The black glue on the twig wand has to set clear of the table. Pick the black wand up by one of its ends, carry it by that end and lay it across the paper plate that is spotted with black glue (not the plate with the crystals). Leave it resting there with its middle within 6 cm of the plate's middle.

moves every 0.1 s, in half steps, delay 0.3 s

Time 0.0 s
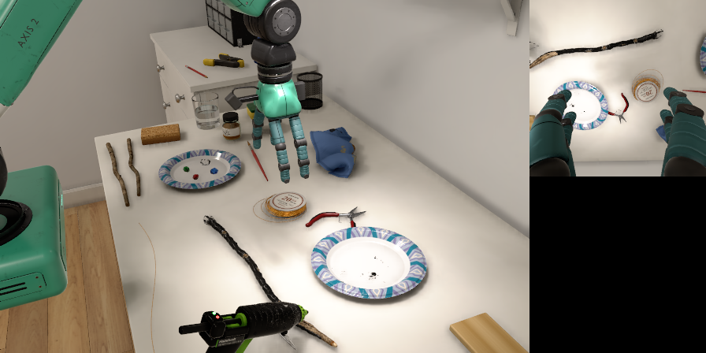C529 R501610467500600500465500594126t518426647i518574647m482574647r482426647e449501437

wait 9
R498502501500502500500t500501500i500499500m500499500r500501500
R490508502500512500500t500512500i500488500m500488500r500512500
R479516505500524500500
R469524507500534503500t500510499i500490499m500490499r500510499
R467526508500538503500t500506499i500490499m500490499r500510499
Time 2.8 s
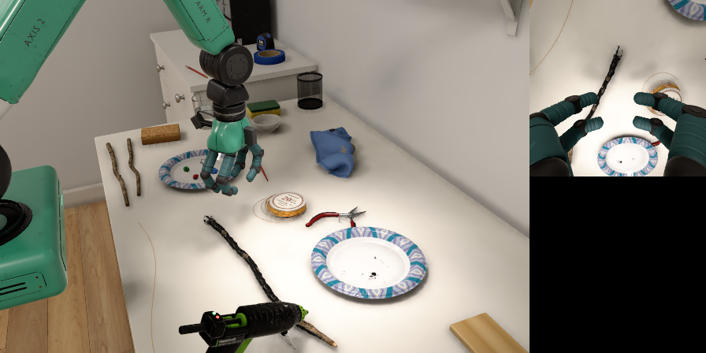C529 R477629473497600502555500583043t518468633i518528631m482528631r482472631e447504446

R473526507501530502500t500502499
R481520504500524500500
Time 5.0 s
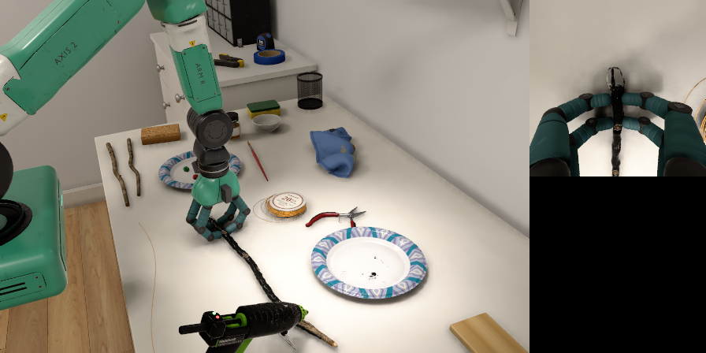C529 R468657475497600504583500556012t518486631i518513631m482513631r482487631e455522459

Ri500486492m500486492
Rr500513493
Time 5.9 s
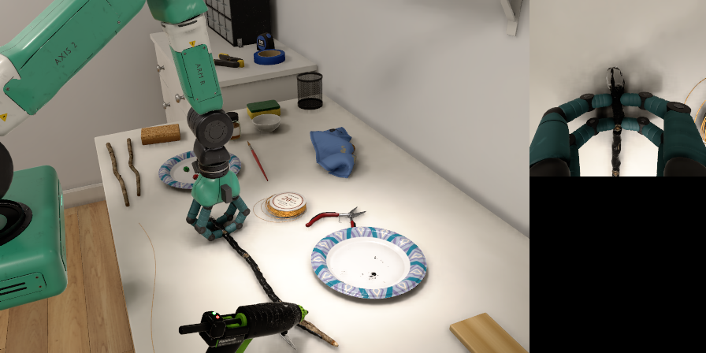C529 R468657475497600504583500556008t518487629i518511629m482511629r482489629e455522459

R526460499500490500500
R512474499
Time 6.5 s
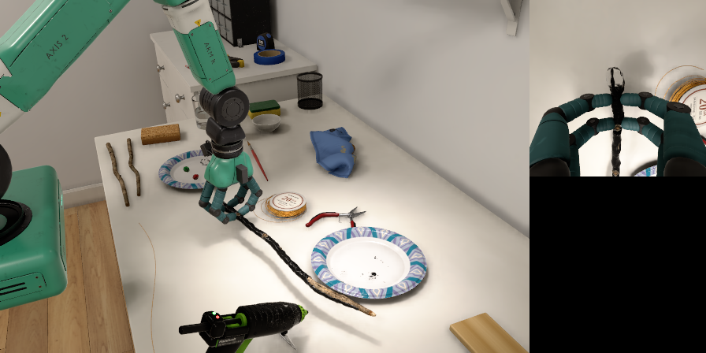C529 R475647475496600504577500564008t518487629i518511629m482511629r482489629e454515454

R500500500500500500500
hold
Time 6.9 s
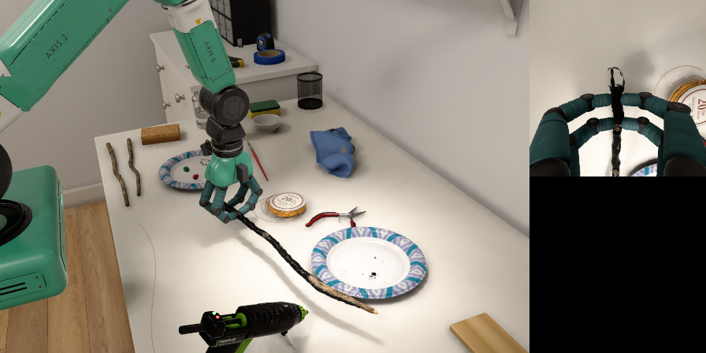C529 R475647476497600504577500564008t518487629i518511629m482511629r482489629e454515454

R533498482500480500500
R550498470499472498500
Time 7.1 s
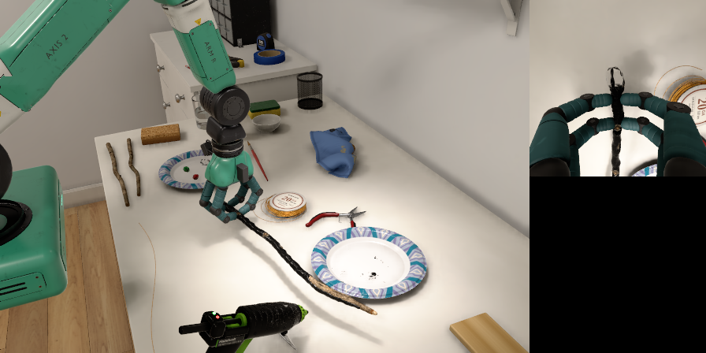C529 R475647476497600504577500564008t518487629i518511629m482511629r482489629e454515454

R558498467499466498500
R559498466499464498500
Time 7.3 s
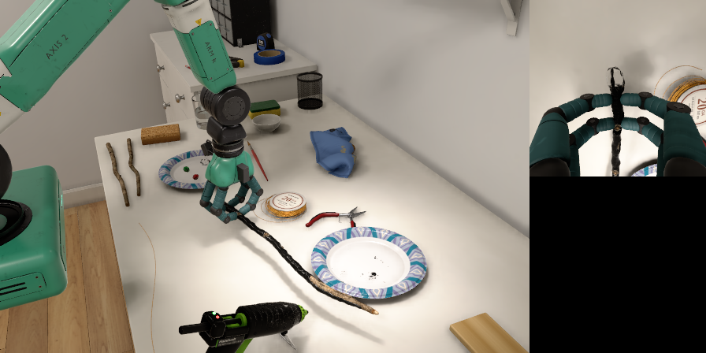C529 R478647475496600504574500567008t518487629i518511629m482511629r482489629e456516452

R562498466499464498500
R562500466499464498500
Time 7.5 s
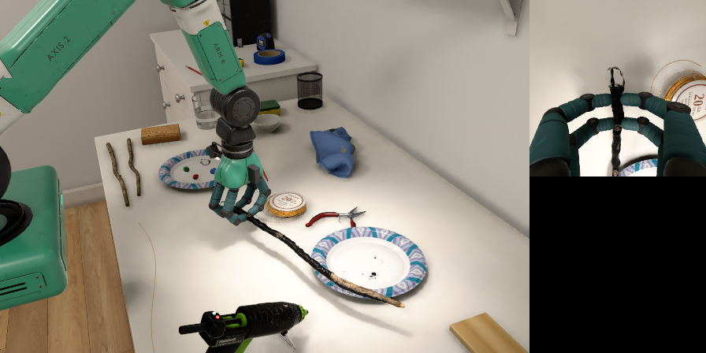C529 R483647471497600503566500575008t518487629i518511629m482511629r482489629e459517449

R558506467499466498500
R543520475499474498500i500486491m500486490r500511495
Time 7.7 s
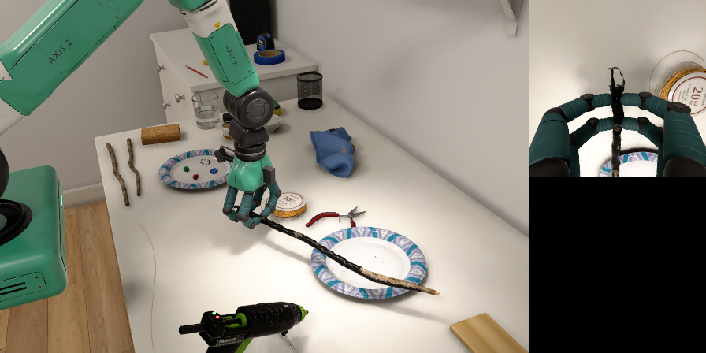C529 R488647469496600503558500581008t518487629i518511629m482511629r482489629e460517447

R527532486499484498500
R513534494500492500500
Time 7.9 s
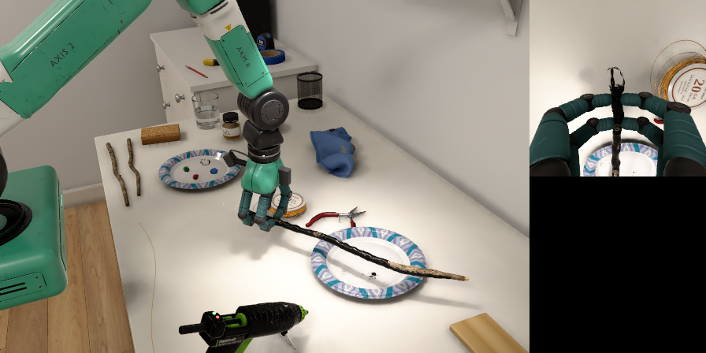C529 R496647464496600502544500590008t518487629i518511629m482511629r482489629e465520443

R503524498
R500512500
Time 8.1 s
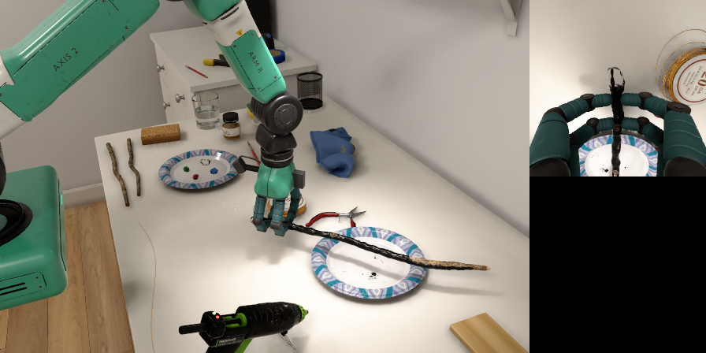C529 R500649462496600502537500593008t518487629i518511629m482511629r482488629e467523443

R500504500499500498500
hold
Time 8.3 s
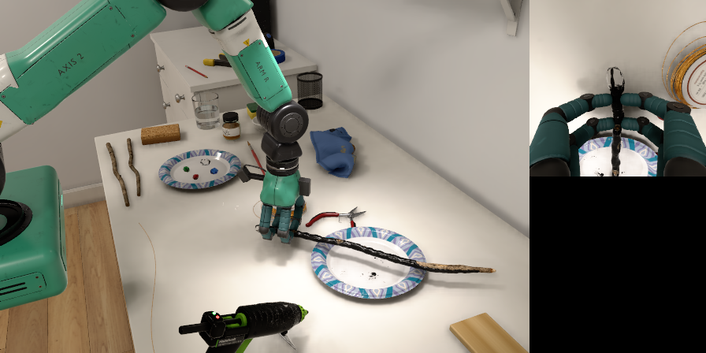C529 R501653461496600502534500594008t518487629i518511629m482511629r482488630e469526443

hold
hold
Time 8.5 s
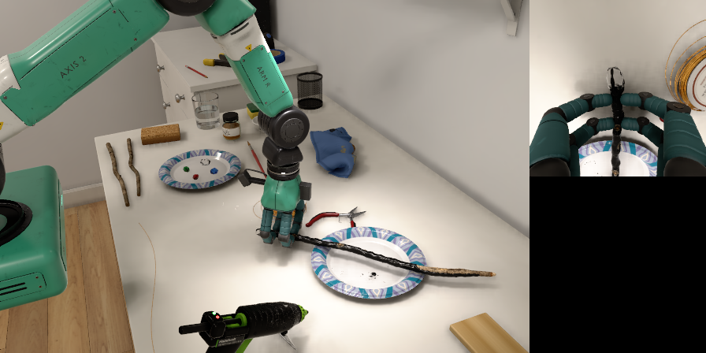C529 R501654461496600502535500594008t518487629i518511629m482511629r482488630e469526443

hold
hold
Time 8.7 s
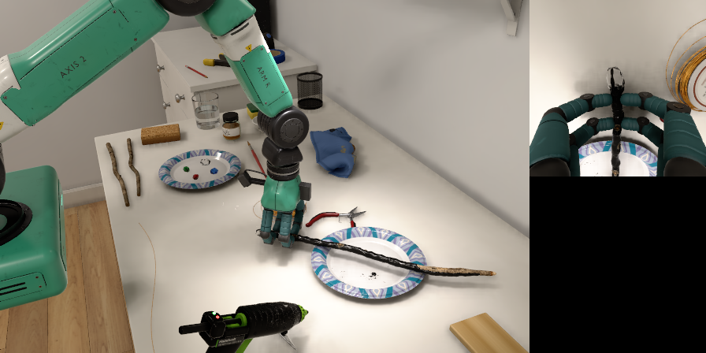C529 R501654461497600501534500594008t518487629i518511629m482511629r482488630e469526443

hold
Rt500507496i500488493m500488492r500510496
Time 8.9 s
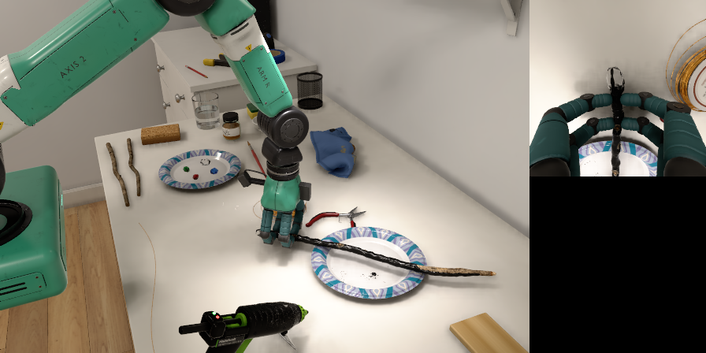C529 R501654461496600501534500594008t518487629i518511629m482511629r482488630e469526443

Rt500503498i500495497m500494497r500504498
Rt500499500i500501500m500501500r500499500
Rt500497500i500503500m500503500r500497500
Rt500495500i500505500m500505500r500496500
Rt500491501i500510500m500510500r500490500
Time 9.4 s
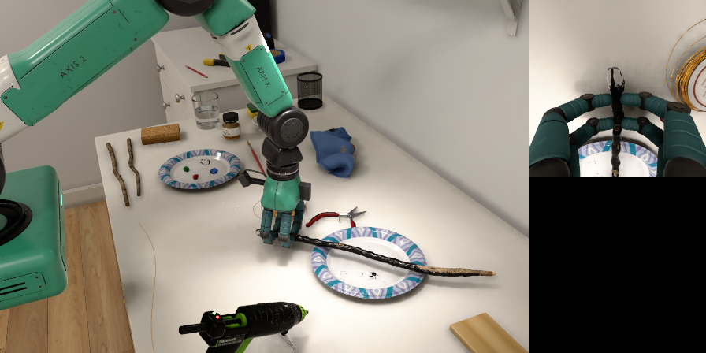C529 R501654461497600501534500594008t518487629i518511629m482511629r482488630e469526443

Rt500494501i500508501m500509501r500492500
Ri500506501m500506501
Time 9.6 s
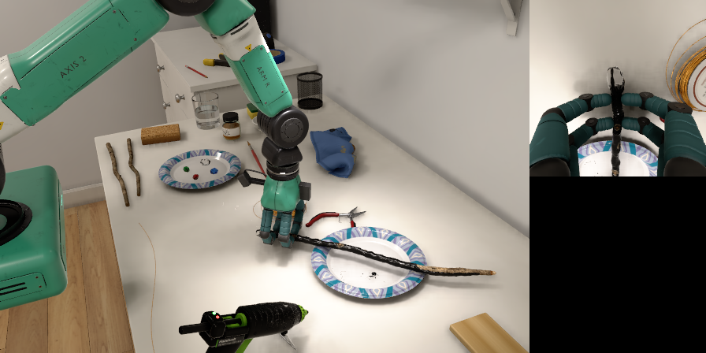C529 R501654461497600501534500594013t518484629i518513629m482513629r482486630e469526443

hold
hold
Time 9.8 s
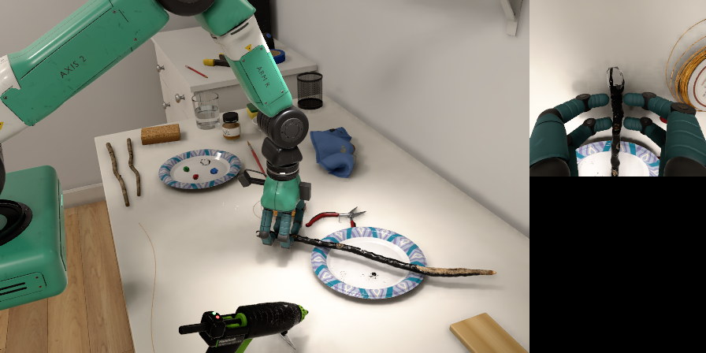C529 R501654461497600501534500594024t518479630i518519629m482519629r482481630e469526443

Rt500498500i500503500m500503500r500498500
R500486500t500495500i500506500m500506500r500495500
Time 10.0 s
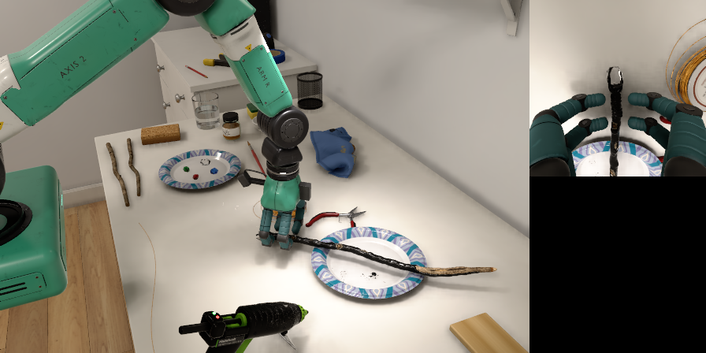C529 R501654461497600501534500594028t518477630i518522630m482522630r482478630e469526443

R500468500t500497500i500503500m500503500r500497500
R496446498t500491503i500513508m500513508r500486508
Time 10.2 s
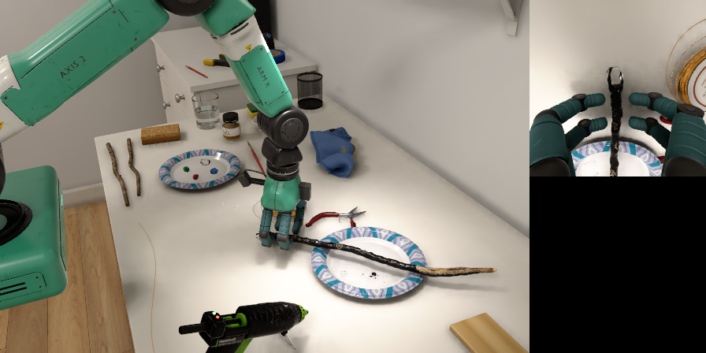C529 R501654461497600501534500594029t518477630i518522630m482522630r482478630e469526443

R489430495t500490509i500513511m500513511r500487511
R479418490t500487511i500512510m500512510r500487510
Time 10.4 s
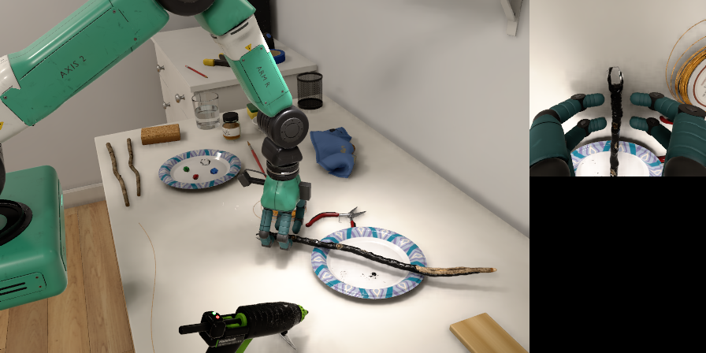C529 R501653461496600501534500594033t518475630i518525630m482525630r482476630e469525443

R470416485i500506505m500506505
R463426482t500496504
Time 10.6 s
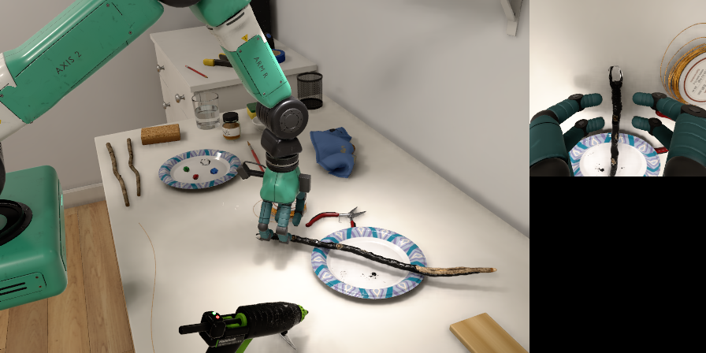C529 R500646461497600501534500594046t518470632i518532635m482532635r482468635e465518441

R466440482t500497502r500500501
R478464489t500499500
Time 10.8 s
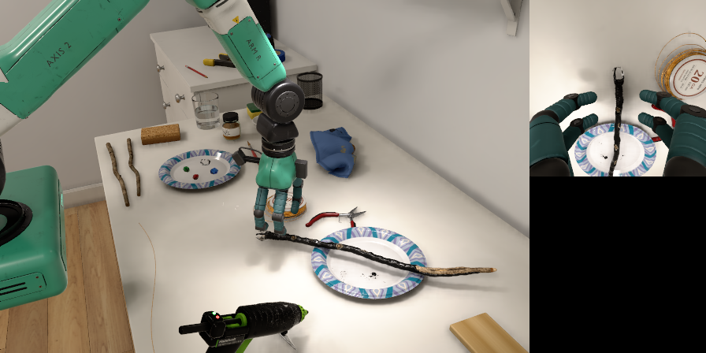C529 R498637460497600501534500594062t518461641i518540641m482540642r482460641e460511438

R491484494
hold
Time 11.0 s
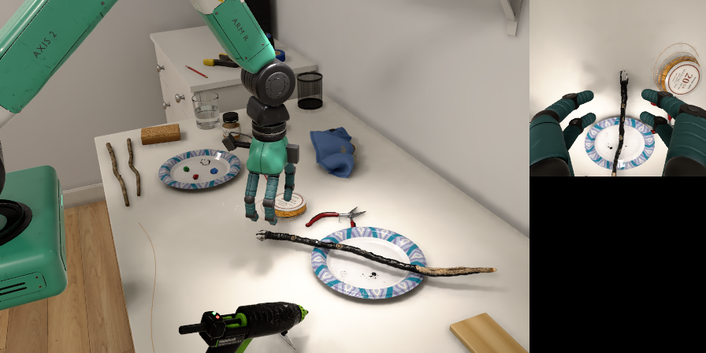C529 R495631458497600501535500594065t518460642i518541642m482541642r482459642e457508437

hold
hold
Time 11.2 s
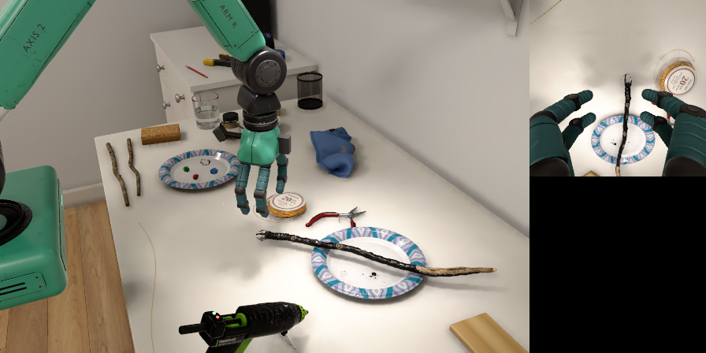C529 R492626457497600501534500594067t518458643i518541642m482541642r482459643e453504435

hold
hold
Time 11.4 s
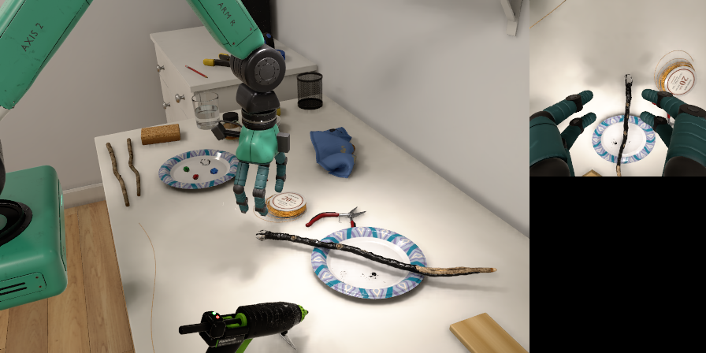C529 R492626457497600501534500594066t518459643i518541642m482541642r482459643e453503435

hold
hold
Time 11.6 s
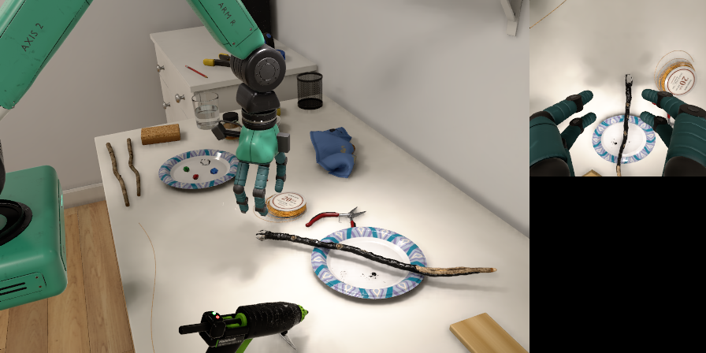C529 R492626457497600501534500594066t518459642i518541642m482541642r482459643e453503435

hold
hold
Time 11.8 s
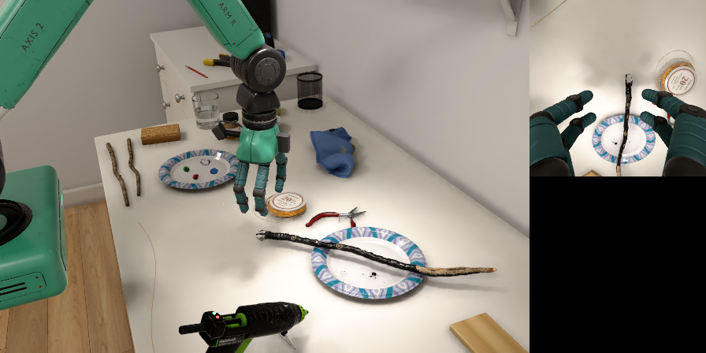C529 R492626457497600501534500594066t518459642i518541642m482541642r482459643e453503435

hold
hold
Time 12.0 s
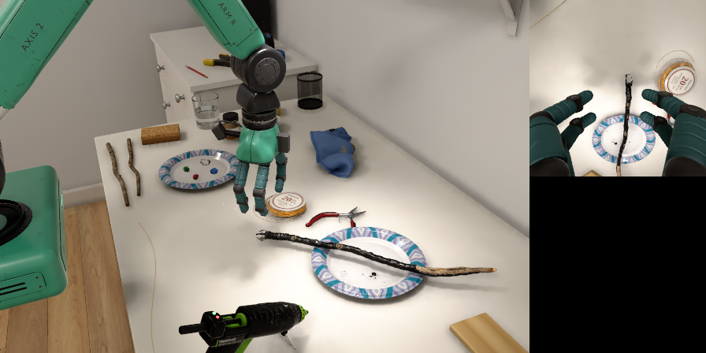C529 R492626457497600501534500594066t518459642i518541642m482541643r482459643e453503435

hold
hold
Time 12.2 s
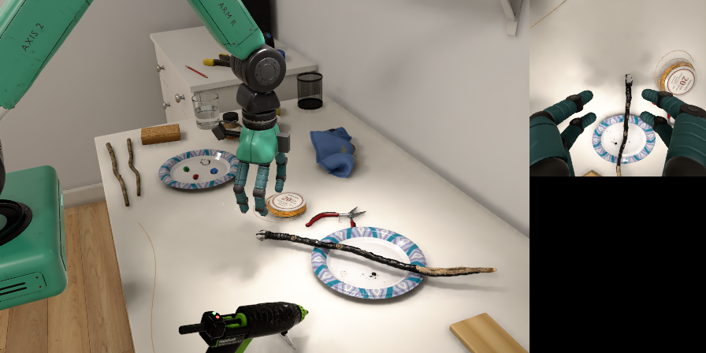C529 R492626457497600501534500594066t518459642i518541642m482541643r482459643e453503435

done
